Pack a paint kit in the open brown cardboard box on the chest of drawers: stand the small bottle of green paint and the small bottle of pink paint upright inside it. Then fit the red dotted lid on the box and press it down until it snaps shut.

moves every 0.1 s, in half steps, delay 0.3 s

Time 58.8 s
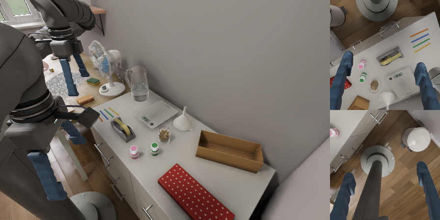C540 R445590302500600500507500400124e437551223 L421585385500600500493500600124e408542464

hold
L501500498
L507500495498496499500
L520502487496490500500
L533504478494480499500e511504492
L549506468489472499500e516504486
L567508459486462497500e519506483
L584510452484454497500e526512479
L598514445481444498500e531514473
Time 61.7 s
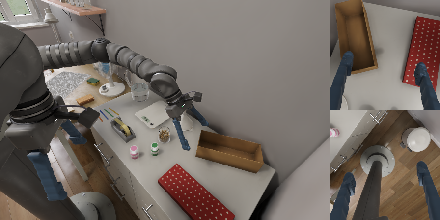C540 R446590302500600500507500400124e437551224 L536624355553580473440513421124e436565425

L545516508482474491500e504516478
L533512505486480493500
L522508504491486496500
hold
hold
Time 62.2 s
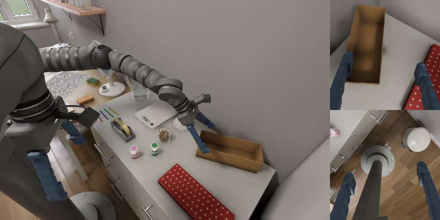C540 R446590302500600500507500400124e437551224 L549629357565573476463502407124e438570418

hold
hold
L501506498500500500460
L503514499500500500460
L508530497500500500460
L511542496
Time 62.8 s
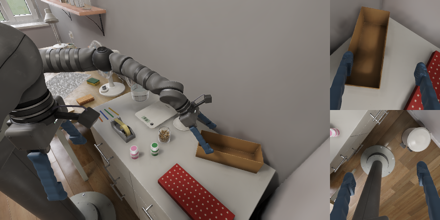C540 R446590302500600500507500400124e437551223 L551630357567571477468500405124e438572416

L513554495500500500460
L514560498501500498460
L510564498500500500460
L505560498
L502550501
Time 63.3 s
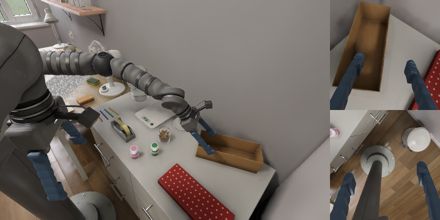C540 R446590302500600500507500400124e437551223 L553637357567571477468500405084e438576413

L500536500
L500520500
hold
hold
L500500500500500500460
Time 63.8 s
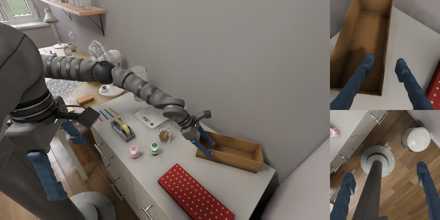C540 R446590302500600500507500400124e437551223 L554647357566571477468500405044e438583409

L500500500500500500460
L500500500500500500460
hold
L500500500500500500465
hold
hold
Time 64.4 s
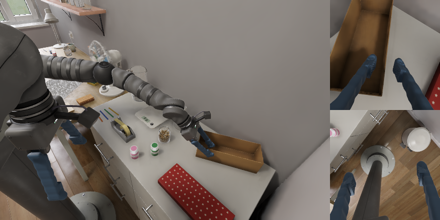C540 R446590302500600500507500400124e437551223 L554648357567571477468500405035e438584409

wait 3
L489498499
L475498497
L449498495501502498500
L424498492500506500500
L406498492500508500500
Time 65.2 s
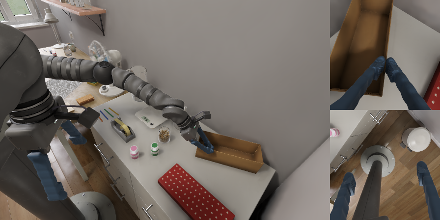C540 R446590302500600500507500400124e437551223 L554648356567571477468500405001e438584409

L396498489
L396498489500506500500
L401498489500506500500e482478565
L419500492e485484548
L443500494499504502524e489488532
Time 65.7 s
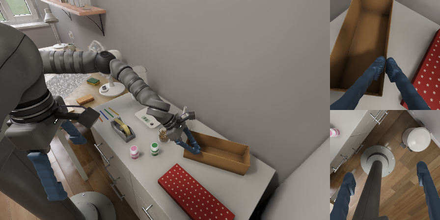C540 R446590302500600500507500400124e437551223 L539648355566571476465500406001e436579425

L469500496
L485500499
hold
hold
hold
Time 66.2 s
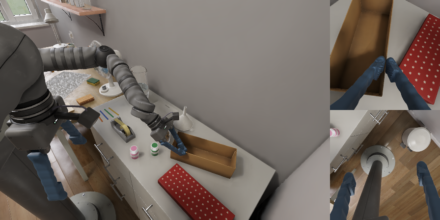C540 R446590302500600500507500400124e437551223 L523648353565571473462500407007e433576434

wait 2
L496486500
L488470503500500500530
L467448513504500506500
L447438521506498516500
L428446529511498528500
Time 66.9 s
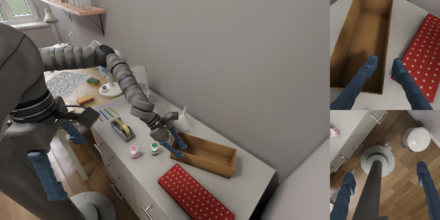C540 R446590302500600500507500400124e437551223 L523647354565571473462500407030e433576435

L414462536516496537500
L404484538517496544500
L398500540517496546500e490438502
L401518539517496546500
L409528536517496544500
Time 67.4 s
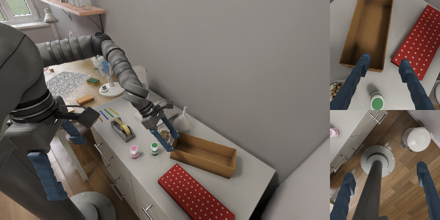C540 R446590302500600500507500400124e437551223 L510637359555581479464500407060e430563439

L430532526513498537500
L454530517509498527500
L476522508506500516500
hold
hold
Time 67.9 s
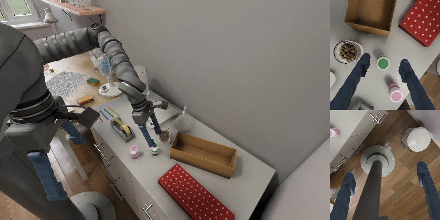C540 R446590302500600500507500400124e437551223 L493640365531594489466500406060e429555440

hold
hold
L503510499
L504520500
L505540498
L507552499
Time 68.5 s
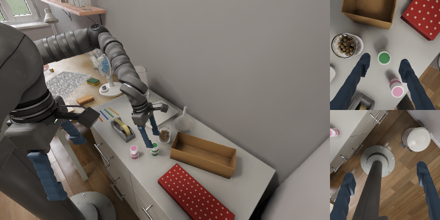C540 R446590302500600500507500400124e437551223 L490642366525597491466500406060e430555438

L505554498
L505546498
L503528499
hold
hold
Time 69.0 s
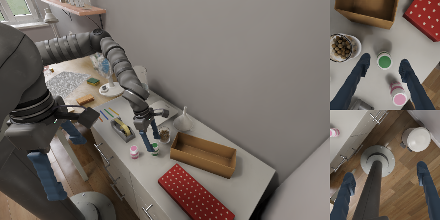C540 R446590302500600500507500400124e437551223 L491650366524597491466500406060e431560437

L500500500500498500471
L500500500
hold
hold
hold
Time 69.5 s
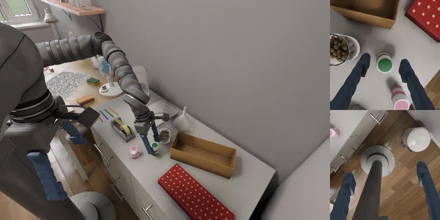C540 R446590302500600500507500400124e437551223 L492654366525597491466500406060e431562437

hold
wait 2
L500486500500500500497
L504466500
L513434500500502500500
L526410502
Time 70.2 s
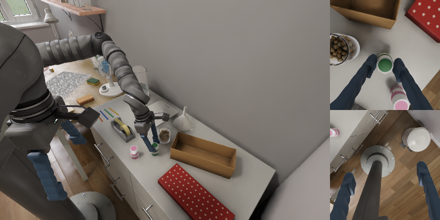C540 R446590302500600500507500400124e437551223 L492654366525597491467500406033e432562437

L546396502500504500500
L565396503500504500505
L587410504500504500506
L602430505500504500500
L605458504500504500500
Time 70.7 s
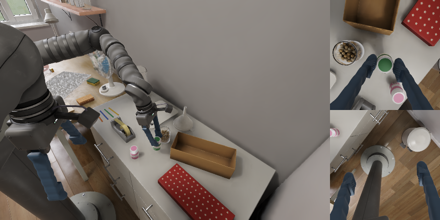C540 R446590302500600500507500400124e437551223 L494643366525596491466500406034e431555436

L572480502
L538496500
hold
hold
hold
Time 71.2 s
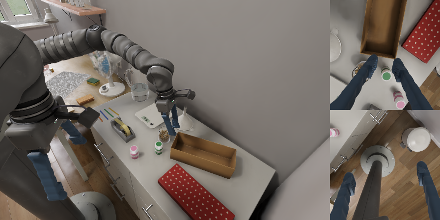C540 R446590302500600500507500400124e437551224 L513627367523597490463499407030e434553425

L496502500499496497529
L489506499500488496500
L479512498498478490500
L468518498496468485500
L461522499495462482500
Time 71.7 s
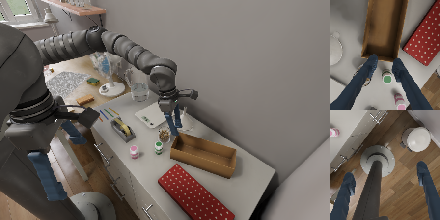C540 R446590302500600500507500400124e437551223 L515627367524597490463500407030e434553424

L457522497496460480500
L457524497496458480500
L456526499499456479500
L456528499499456479500
L456528499501456480500
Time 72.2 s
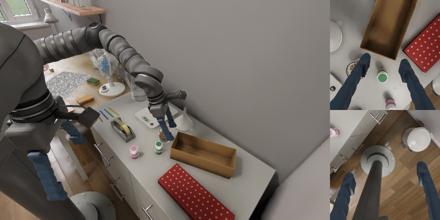C540 R446590303500600500507500400124e437551223 L509631367535593495484500401059e432552431

L459528498502456479500
L460530500503456479500
L462532500505458480500
L466532501504460482500
L477528502505468485500
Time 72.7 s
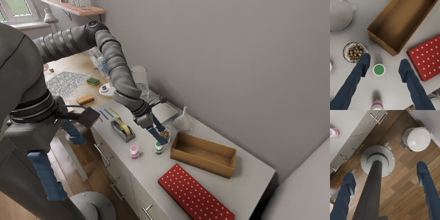C540 R446590302500600500507500400124e437551223 L500636366549587508515500401059e432550430

L488522503503476488500
L495514502503486495500
hold
hold
hold
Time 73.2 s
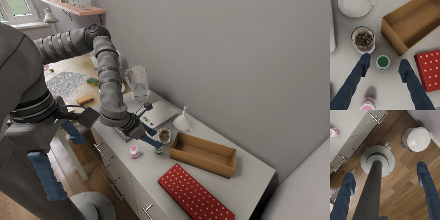C540 R446590302500600500507500400124e437551224 L494642367555580524540500408059e435551421

hold
L502510501
L504520502
L509538504
L513550504
L513550504
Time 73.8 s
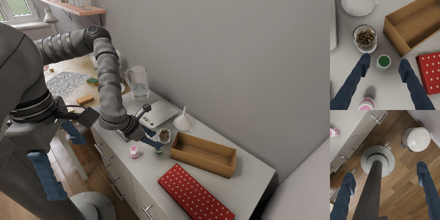C540 R446590302500600500507500400124e437551223 L494643367555579526543500410059e435552420

L510542503
L505524503
hold
hold
L500500500500500500471
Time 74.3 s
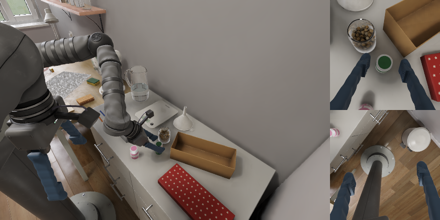C540 R446590302500600500507500400124e437551223 L496652368555579526543500410059e437558419

hold
L500500500
hold
hold
hold
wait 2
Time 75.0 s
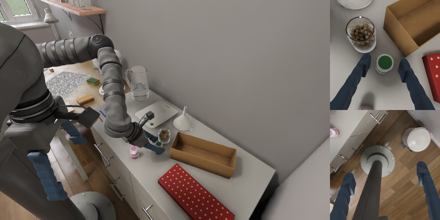C540 R446590302500600500507500400124e437551223 L496654368555579526543500410057e437560419

L500484500
L502466501500502500500
L507436499500512500500e489452519
L512412497500526500500e480438537
L525396494500536500500e472434549
L535392492500544500500e468442556
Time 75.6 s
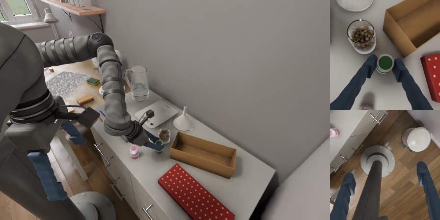C540 R446590302500600500507500400124e437551223 L496652368555579526542500409033e436558419

L554398490500546500500
L568410489500548500500
L586428488500546500500
L600448486498546499500
L609474486498546499500
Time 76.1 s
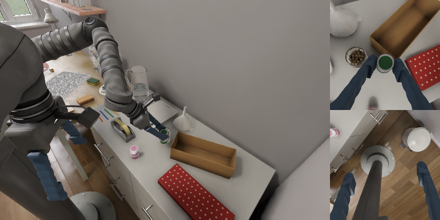C540 R446590302500600500507500400124e437551223 L503630366560580510516500401033e431546428

L612498485499548497500
L606524487499548497500
L595542488499544497500
L566548492499536497500
L540544495499526497500
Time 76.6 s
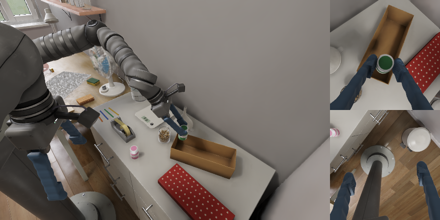C540 R446590303500600500507500400124e437551223 L524623363559580489483500402033e431550431

L517530497
hold
hold
hold
hold
